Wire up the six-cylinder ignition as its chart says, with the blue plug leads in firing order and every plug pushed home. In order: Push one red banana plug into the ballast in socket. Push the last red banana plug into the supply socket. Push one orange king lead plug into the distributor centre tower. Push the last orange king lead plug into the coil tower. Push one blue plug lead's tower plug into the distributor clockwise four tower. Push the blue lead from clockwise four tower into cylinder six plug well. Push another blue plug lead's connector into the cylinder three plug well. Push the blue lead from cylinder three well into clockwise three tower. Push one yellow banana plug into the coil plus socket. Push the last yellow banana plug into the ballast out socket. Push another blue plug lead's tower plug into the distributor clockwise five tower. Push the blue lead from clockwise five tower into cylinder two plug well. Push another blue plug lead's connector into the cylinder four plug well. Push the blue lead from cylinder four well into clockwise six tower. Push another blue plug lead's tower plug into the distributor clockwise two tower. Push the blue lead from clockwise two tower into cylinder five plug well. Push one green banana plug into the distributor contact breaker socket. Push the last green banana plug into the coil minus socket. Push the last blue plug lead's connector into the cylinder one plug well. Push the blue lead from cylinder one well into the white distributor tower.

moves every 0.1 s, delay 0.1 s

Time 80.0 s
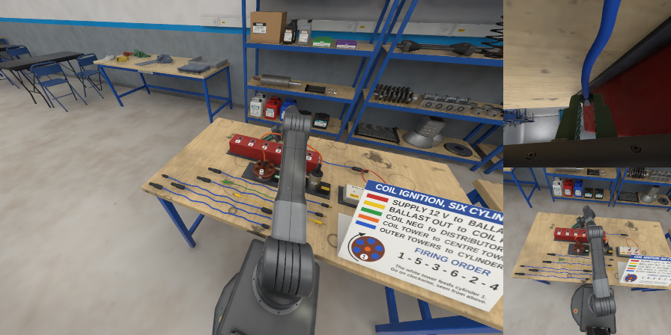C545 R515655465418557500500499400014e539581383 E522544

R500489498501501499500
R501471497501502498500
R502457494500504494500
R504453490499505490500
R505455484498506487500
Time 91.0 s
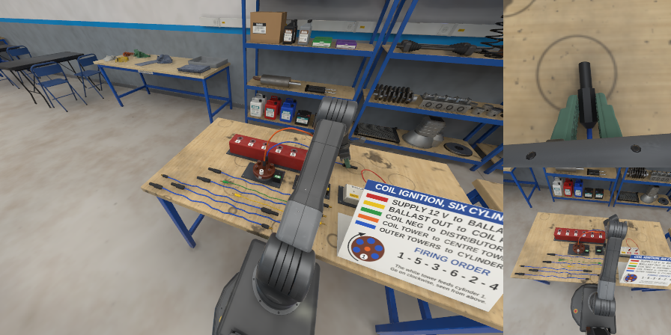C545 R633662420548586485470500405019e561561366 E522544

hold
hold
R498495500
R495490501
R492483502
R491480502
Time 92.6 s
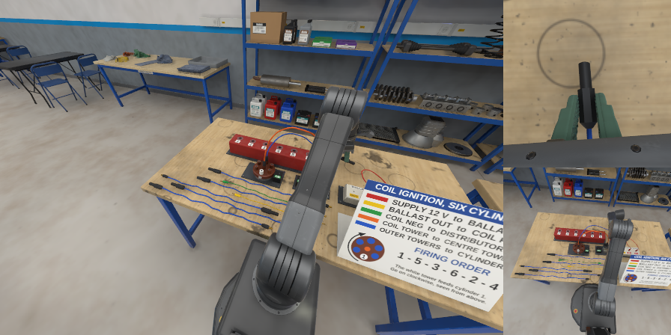C545 R624649419521598495468502405019e560549357 E522544

R474479494508500517500
R472479494508501517500
R469480496507501518500
R468480498507500518500
R467482499507500518500
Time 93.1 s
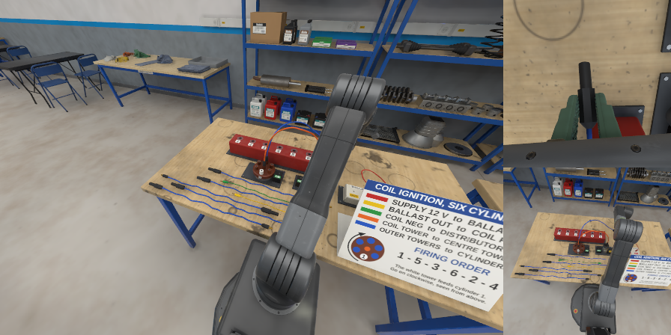C545 R609638417489599509467505406019e560540348 E522544

R466484500506500518500
R466486501506500519500
R466486502506500519500
R466488503505500519500
R467490504505500519500
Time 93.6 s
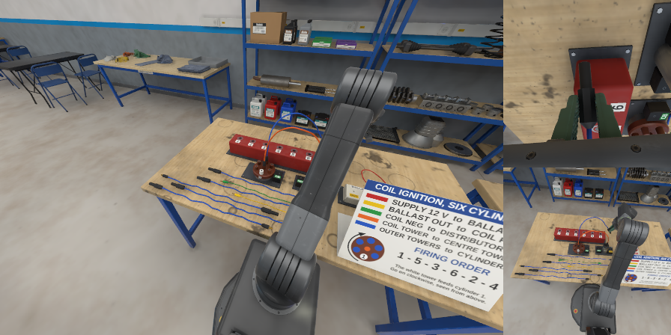C545 R591630418457588520465504406019e560536344 E522544

R469492505505500519500
R471493504505500518500
R476495503505500518500
R482496502505500517500
R489498501504500515500
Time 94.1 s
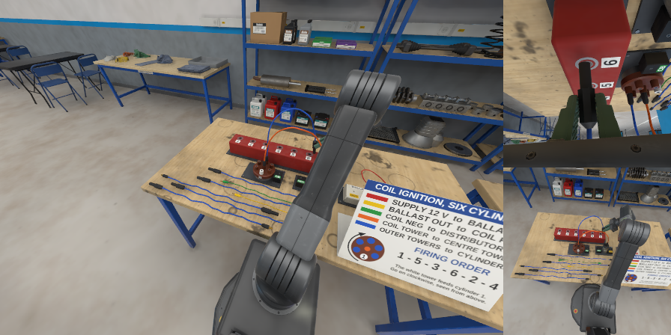C545 R577627420430567527464501407019e564539345 E522544

R494499500503500512500
R497499500502500507500
R499499500
hold
hold
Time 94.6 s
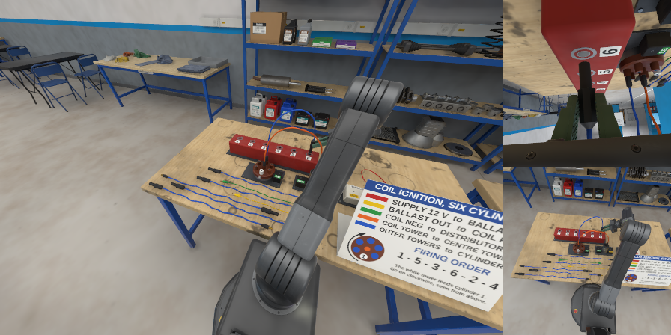C545 R575627421423557529464499407019e567541346 E522544

hold
hold
R498504499501501500500
R498509499501501501500
R499510499
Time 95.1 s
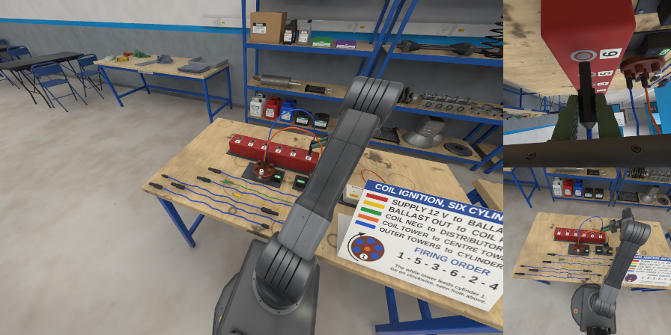C545 R575629421423557530464500407019e567542346 E522544

R499509499
R499505499
hold
hold
hold
R499506499
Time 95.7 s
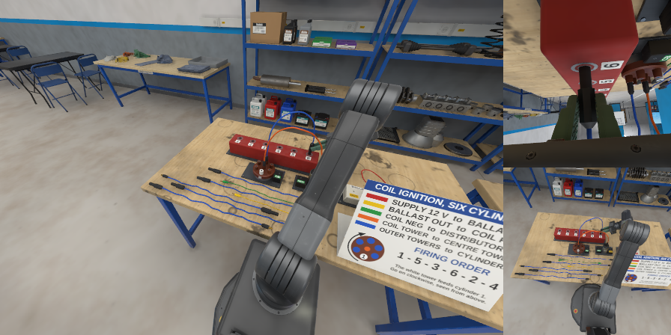C545 R575632421423557530464500407019e568543347 E522544

R499512499
R499515499
R499517499
R499518499
R498519499
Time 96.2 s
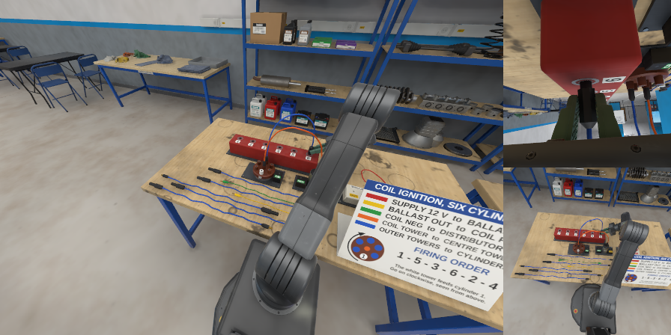C545 R576638421423555530464500407019e570547350 E522544

R498514499
hold
hold
R499505499499500499500
R499501499500500499515
R499500499500500500508
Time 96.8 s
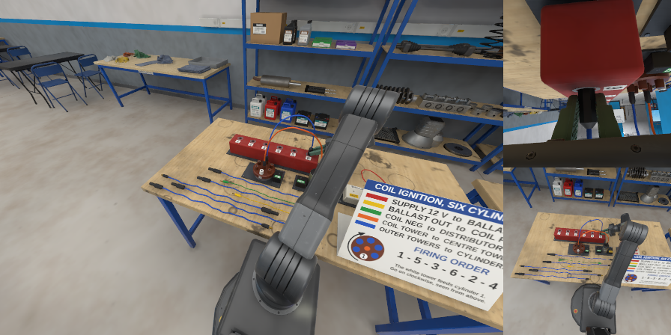C545 R576639421422555531464500407019e571547350 E522544

hold
hold
R501497498500500499500
R510489494
R520480489501500499500
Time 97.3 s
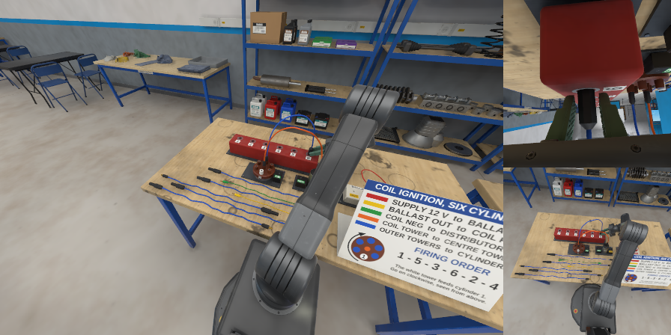C545 R576638420422555530464500407027e571546348 E522544

R523470482503500499500
R520463478504500498500
R511458475506500497500
R501457474508500496500
R492457473509499496500
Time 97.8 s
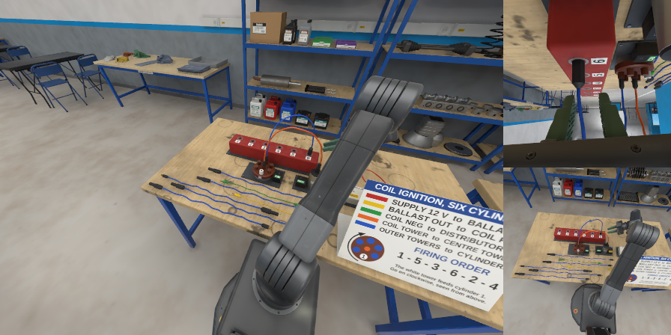C545 R586620410425555535464509407027e569534334 E522544

R486459472509499496500
R479462473508500496500
R474464473507500496500
R469467473507499497500
R465471474505499498500
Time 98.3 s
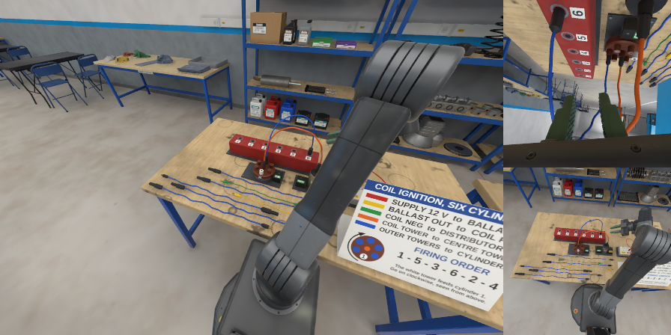C545 R576599395429555544465527410027e553518315 E522544

R461476476503500498500
R458480477
R454485478
R452490480497499501500
R451495483495499502500
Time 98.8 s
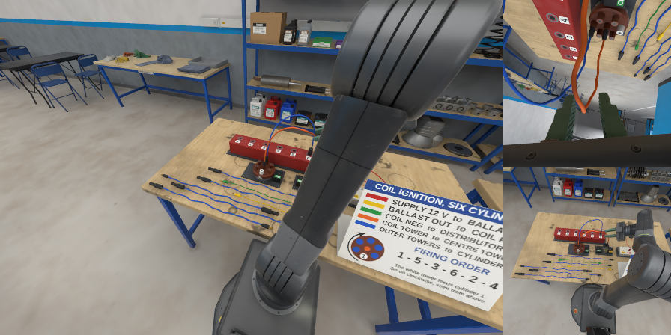C545 R554588382430555546466531411027e533510297 E522544

R450499486494500502500
R449504488493500502500
R449508490493499503500
R450512493493499503500
R451515495492500502508
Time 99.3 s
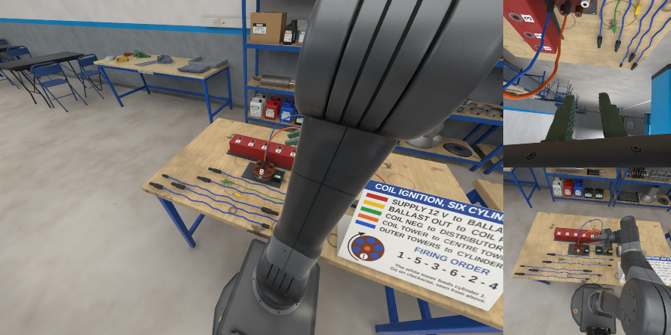C545 R526590375427557539465518408027e523508285 E522544

R452519497493500502500
R453521500494500502500
R455524502494500502500
R456526504495500502500
R457529505496500502500
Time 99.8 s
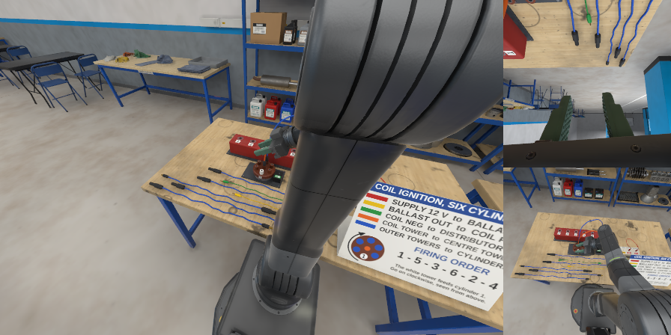C545 R500601374425559531465505407035e523508286 E522544

R459530506497500501500
R461532508
R462534509499500501500
R464535510
R465537511
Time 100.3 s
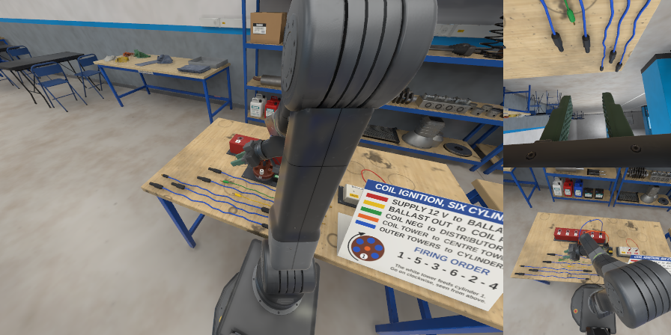C545 R478619378424559528465500406035e520511305 E522544

R467539511500500500500
R470540512
R474540512
R477539510
R481535508
